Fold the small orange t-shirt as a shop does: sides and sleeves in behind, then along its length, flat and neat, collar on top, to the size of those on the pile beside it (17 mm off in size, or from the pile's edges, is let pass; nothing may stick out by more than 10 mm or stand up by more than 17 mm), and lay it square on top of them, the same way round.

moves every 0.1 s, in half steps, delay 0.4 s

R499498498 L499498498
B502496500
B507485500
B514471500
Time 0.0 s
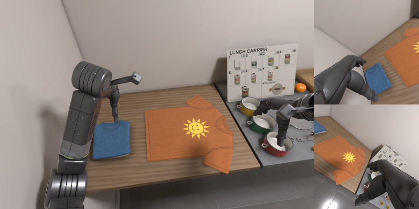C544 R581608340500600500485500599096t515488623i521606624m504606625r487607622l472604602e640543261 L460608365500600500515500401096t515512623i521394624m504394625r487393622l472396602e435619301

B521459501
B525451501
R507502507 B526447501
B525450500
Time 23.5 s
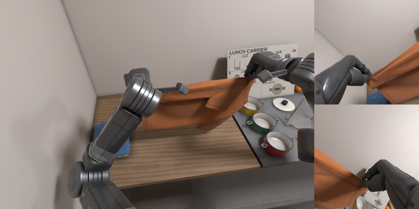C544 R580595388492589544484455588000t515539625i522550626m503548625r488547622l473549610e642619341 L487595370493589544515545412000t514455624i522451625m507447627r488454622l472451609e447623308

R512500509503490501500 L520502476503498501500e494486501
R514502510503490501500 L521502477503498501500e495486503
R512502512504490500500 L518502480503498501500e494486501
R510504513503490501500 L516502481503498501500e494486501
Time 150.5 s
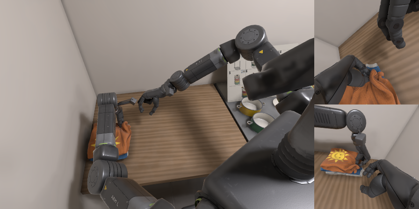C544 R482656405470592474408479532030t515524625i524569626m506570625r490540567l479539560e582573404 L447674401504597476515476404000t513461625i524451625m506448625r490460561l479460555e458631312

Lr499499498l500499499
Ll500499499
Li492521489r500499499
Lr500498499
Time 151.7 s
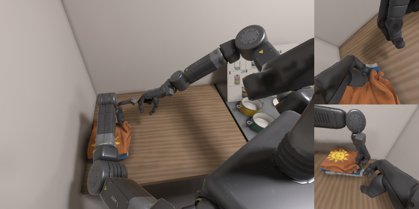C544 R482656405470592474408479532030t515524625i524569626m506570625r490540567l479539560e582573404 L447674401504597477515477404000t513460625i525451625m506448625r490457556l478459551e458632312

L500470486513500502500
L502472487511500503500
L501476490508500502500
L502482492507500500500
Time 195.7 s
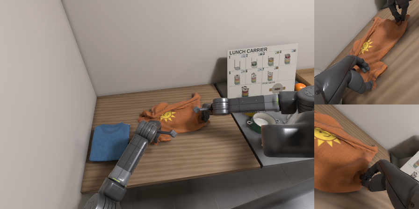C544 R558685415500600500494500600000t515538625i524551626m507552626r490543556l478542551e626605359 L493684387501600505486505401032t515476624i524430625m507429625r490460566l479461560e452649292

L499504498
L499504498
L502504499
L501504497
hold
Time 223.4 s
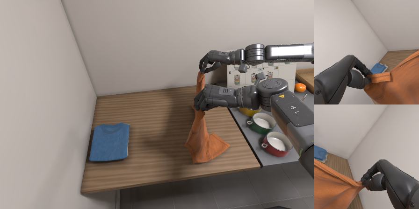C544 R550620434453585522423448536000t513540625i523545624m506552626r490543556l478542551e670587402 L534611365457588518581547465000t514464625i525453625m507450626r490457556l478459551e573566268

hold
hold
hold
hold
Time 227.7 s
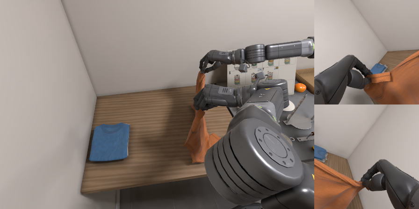C544 R551620435453586522423448537000t513540625i523545624m506552626r490543556l478542551e671586415 L534610365457588519581547465000t514464625i525453625m507450626r490457556l478459551e532559284

R515496479500496500500 L523498476 B513508492
R513498480500496500500 L522498479499496498500 B512508492
R513498480 L521498477 B512507493
R516496481500498500500 L522498479500496500500 B512507493
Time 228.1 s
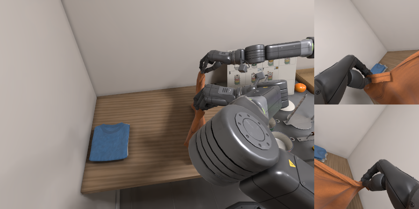C544 R551620435453586522423448537000t513540625i523545624m506552626r490543556l478542551e671586416 L534610365457588519581547465000t514464625i525453625m507450626r490457556l478459551e526557290

R513498483500496500500 L519498481 B511507494
R511498484 L518500484 B510506494
R511498484 L516498481500498500500 B509505495
R512498485500498500500 L517498482 B509505495
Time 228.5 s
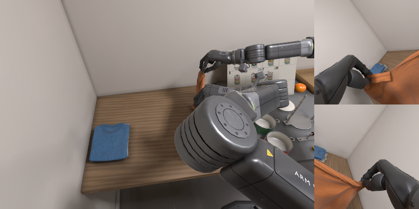C544 R551619435453585522423448537000t513540625i523545624m506552626r490543556l478542551e671587417 L534610365457589519581546465000t514464625i525453625m507450626r490457556l478459551e521557295

R510498486 L516498483500496500500 B508505495
R509496488 L515498486 B508505495
R506498487502498499500 L512498488 B506504496
R507498489 L510498489e507492503 B505503497
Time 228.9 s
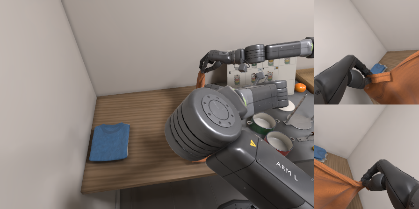C544 R551620435453586522423448537000t513540625i523545624m506552626r490543556l478542551e671587418 L534611366457588519581547465000t514464625i525453625m507450626r490457556l478459551e517556300

R507498489 L509498488 B505503497
R506496491500498500500 L508496490500498500500 B504502498
L505498492 B503502498
R501498494
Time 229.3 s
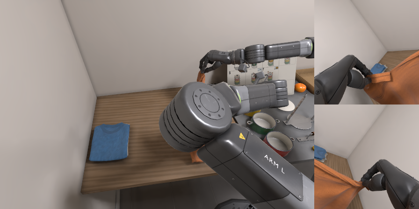C544 R551620435453586522423448537000t513540625i523545624m506552626r490543556l478542551e671587418 L534611366457588519581547465000t514464625i525453625m507450626r490457556l478459551e514556304

L501498494
L501498494 B501500500
hold
hold
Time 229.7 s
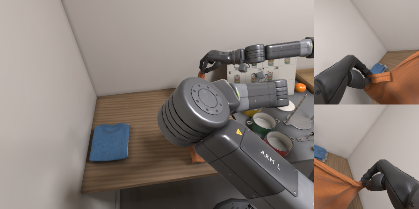C544 R551620435453586522423448537000t513540625i523545624m506552626r490543556l478542551e671587418 L534610366457588519581547465000t514464625i525453625m507450626r490457556l478459551e514555305

hold
hold
hold
hold
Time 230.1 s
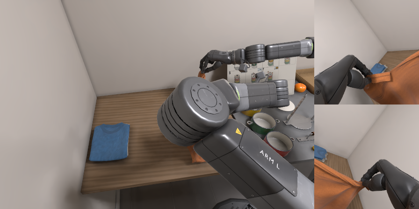C544 R551620435453586522423448537000t513540625i523545624m506552626r490543556l478542551e671587418 L534610366457588519581547465000t514464625i525453625m507450626r490457556l478459551e513555306

hold
hold
hold
hold
hold
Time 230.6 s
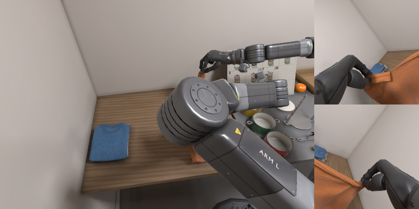C544 R551620435453586522423448537000t513540625i523545624m506552626r490543556l478542551e671587418 L534610366457588519581547465000t514464625i525453625m507450626r490457556l478459551e513555306

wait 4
R490498499 L492500498e500496496
R478496502 L484502501e500488488
R465496505500498500500 L473504502499498498500e501480483
R457496506 L467506504e503476479
R450496507500498500500 L461508505499496498500e503474479
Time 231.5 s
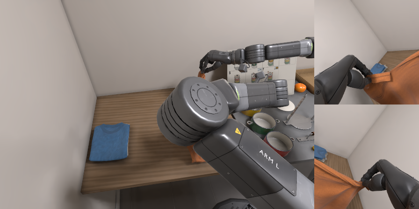C544 R551620435453586522423448537000t513540625i523545624m506552626r490543556l478542551e671587418 L534610366457588519581547465000t514464625i525453625m507450626r490457556l478459551e513555306

R446496508500498500500 L461508505501498497500e505474478
R447494509501496502500 L461506505501498497500e506474480
R453496508 L464506503499498498500e499486484
R461496505 L469504503499498498500e495498489
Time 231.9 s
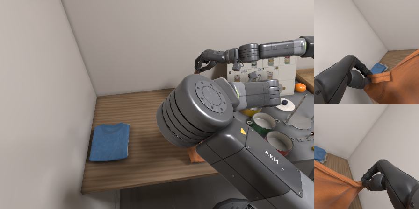C544 R544620437453586521422449536000t513540625i523545624m506552626r490543556l478542551e665587419 L529612367458589518582546465000t514464625i525453625m507450626r490457556l478459551e513552303

R470496505 L476504503499498498500
R482496502
hold
hold
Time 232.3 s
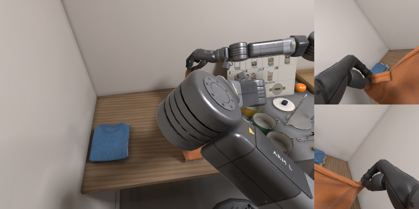C544 R535619438453586521422448535000t513540625i523545624m506552626r490543556l478542551e656586419 L522613368459589517583545466000t514464625i525453625m507450626r490457556l478459551e514548300

hold
L501498497
hold
hold
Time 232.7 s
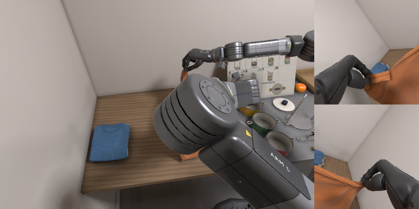C544 R531619439453586521422448535000t513540625i523545624m506552626r490543556l478542551e652585419 L519614369459590516584544467000t514464625i525453625m507450626r490457556l478459551e513548298

hold
hold
hold
hold
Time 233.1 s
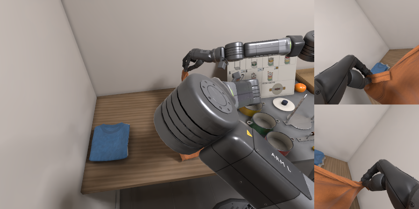C544 R531619439452585521422448535000t513540625i523545624m506552626r490543556l478542551e652586419 L519614369459590516583544467000t514464625i525453625m507450626r490457556l478459551e513548298

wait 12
R496492498502498499500 L496494498
R492486498 L492492498
R485480498 L485490498
R483478499 L480490498
R478476499501500502500 L478488499
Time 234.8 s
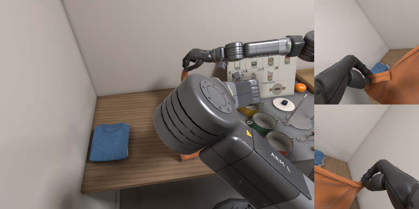C544 R531619439452585521422448535000t513540625i523545624m506552626r490543556l478542551e652586419 L519614368459590516583544467000t514464625i525453625m507450626r490457556l478459551e513548298

R476474499 L476488499
R474476500502500503500 L474490500
R471478499 L471492499
R469484500502500503500 L469494500
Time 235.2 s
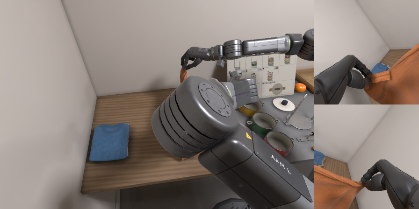C544 R529617439453586521421448534000t513540625i523545624m506552626r490543556l478542551e650584418 L517613369459590516583544467000t514464625i525453625m507450626r490457556l478459551e512548296

R468488501 L468496498
R467494499502500503500 L469498500
R467498499 L469502500
R467504499502500503500 L471504499
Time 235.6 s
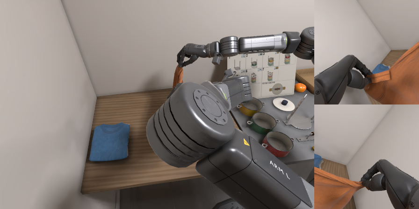C544 R524613440451585521422447533000t513540625i523545624m506552626r490543556l478542551e645582418 L512612369459590516584544467000t514464625i525453625m507450626r490457556l478459551e510549293

R468506501 L471506499501500502500e494506490
R468508501 L474508500e496504493
R471508502501500502500 L477508500
R474510500502500503500 L481508500501500502500
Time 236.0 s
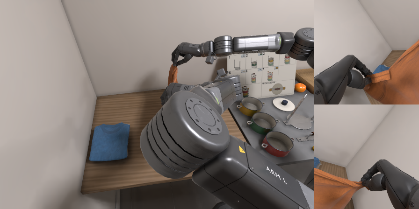C544 R517612440450584522423445533000t513540625i523545624m506552626r490543556l478542551e639582416 L506612369459590516584544467000t514464625i525453625m507450626r490457556l478459551e508550290

R478512499 L483508499
R483512499 L486508500
R486508500 L488506500
R492506498
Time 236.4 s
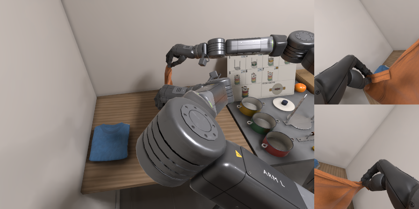C544 R511613440449583522423444532000t513540625i523545624m506552626r490543556l478542551e632584415 L500613370459590516583544467000t514464625i525453625m507450626r490457556l478459551e507551288

hold
hold
hold
hold
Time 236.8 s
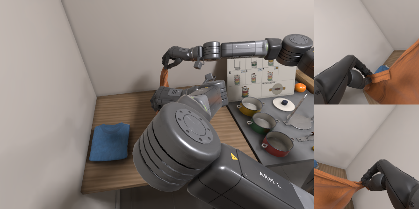C544 R507616441448582523424443532000t513540625i523545624m506552626r490543556l478542551e629587414 L497615370458589517583545467000t514464625i525453625m507450626r490457556l478459551e506553288

hold
R503496501 L503498501
hold
hold
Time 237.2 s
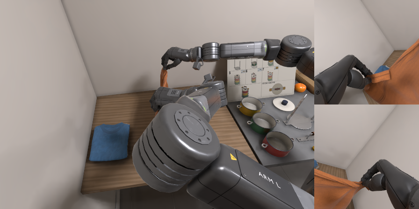C544 R506616440448582523424443532000t513540625i523545624m506552626r490543556l478542551e628587413 L497616370458589517583545467000t514464625i525453625m507450626r490457556l478459551e506553288

hold
hold
hold
hold
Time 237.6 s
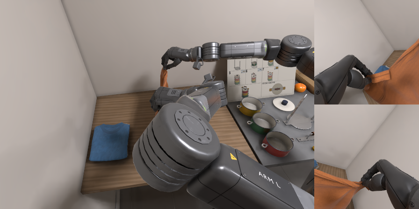C544 R506616441448582523424443532000t513540625i523545624m506552626r490543556l478542551e628587413 L497616370458589517583545467000t514464625i525453625m507450626r490457556l478459551e506553288

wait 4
R503498498 L503496498
L506496499 B501501500
R506498499 B501502500
R508498497 L507498500 B502503499
R509498499 L508500497 B502504499
R511496498 L513498499 B503505499
R513498499e509496504 L515498498 B503505499
R515496498e514492503 L516498499500498500500 B504506499
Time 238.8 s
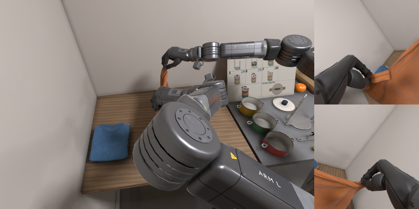C544 R506616441448582523424443532000t513540625i523545624m506552626r490543556l478542551e628587413 L497615370458589517583545467000t514464625i525453625m507450626r490457556l478459551e505553288

R519498500500498500500 L518498498 B504507499
R519496500 L521496499 B505508499
R520498497 L522498498 B505509498
R520496497 L523498500 B505509498
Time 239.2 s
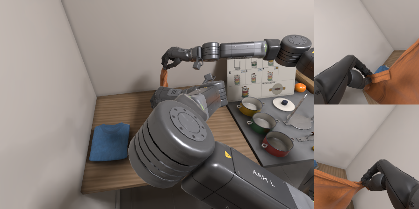C544 R506616441448582523424443532000t513540625i523545624m506552626r490543556l478542551e628587414 L497615370458589517583545467000t514464625i525453625m507450626r490457556l478459551e504553289

R522498498 L525500499 B506510498
R525498499 L527498498 B507511498
R526498500 L528498499 B507512498
R526500500500498500500 L528498499500498500500 B507512498
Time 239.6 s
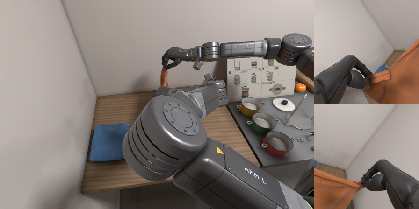C544 R506616441448582523424443532000t513540625i523545624m506552626r490543556l478542551e628586414 L497615370458589516583545467000t514464625i525453625m507450626r490457556l478459551e501552291

R528498499 L531498500e516494523 B507512498
R531498500 L532498499e518492522 B508513497
R531496500 L533496501 B508513497
R531496500500498500500 L534498498500498500500 B508514497
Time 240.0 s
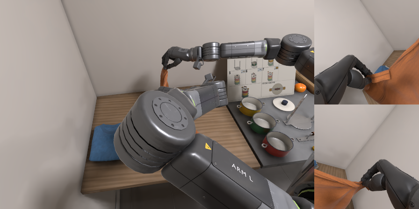C544 R506616441448582523424443533000t513540625i523545624m506552626r490543556l478542551e628586414 L497615370458589517583545467000t514464625i525453625m507450626r490457556l478459551e497552294

R532496499 L535498500 B508514498
R532498499 L534498498 B509515498
R534498498 L535498500 B509515497
R531498500500498500500 L535498500 B509515497
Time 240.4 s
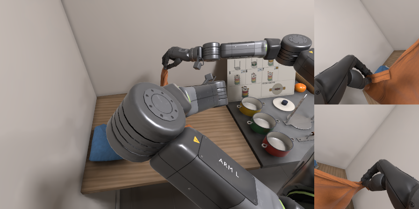C544 R507616441448582523424443532000t513540625i523545624m506552626r490543556l478542551e628587414 L497615370458589517583545467000t514464625i525453625m507450626r490457556l478459551e494551298

R532498499 L537498498500498500500 B509515497
R535496500 L538496497 B509516497
R534498498 L537498498 B509515497
R534496498500498500500 L535498500502498499500e524494523 B509515497
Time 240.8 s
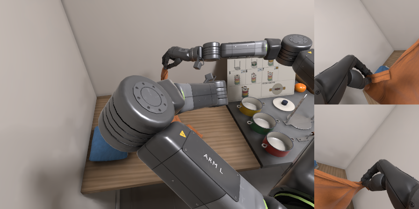C544 R507616441448582523424443532000t513540625i523545624m506552626r490543556l478542551e628587414 L497615370458589517583545467000t514464625i525453625m507450626r490457556l478459551e490550302

R532496499 L535498500 B510515497
R533498501 L537498498 B509516497
R531500500e533492496 L534498498 B509515498
R531498497500498500500 L534498498500498500500 B509515498
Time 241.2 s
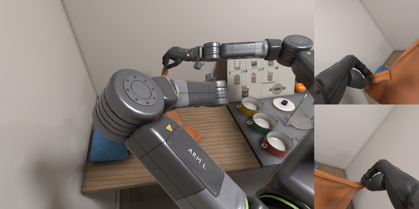C544 R507616441448582523424443532000t513540625i523545624m506552626r490543556l478542551e629587413 L498615370458589517583545467000t514464625i525453625m507450626r490457556l478459551e486550306

R531496497 L534496498 B509514497
R532496499 L535498500 B508514497
R529498498 L532500499 B508514497
R529498498 L531498497 B508513498
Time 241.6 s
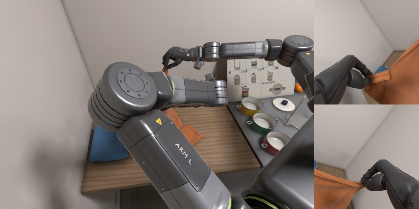C544 R507616441448582523424443532000t513540625i523545624m506552626r490543556l478542551e628586411 L498616371458589517583545467000t514464625i525453625m507450626r490457556l478459551e483549310

R527498498500498500500 L529498498 B508513498
R525498499 L528498499500498500500 B507512498
R525496499 L527498498 B507512497
R524498497 L527498498 B507511498
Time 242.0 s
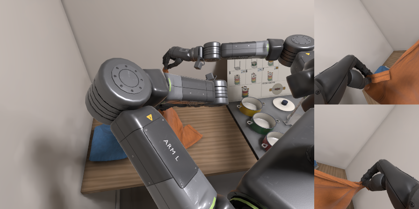C544 R507616441448582523425443532000t513540625i523545624m506552626r490543556l478542551e628585409 L498615371458589517583546467000t514464625i525453625m507450626r490457556l478459551e481550314

R522498498 L526498496 B506511498
R520498497500498500500 L522498498 B506510498
R520496497 L521498496e521498511 B506509498
R518496498 L520498497500498500500e521498511 B505508499
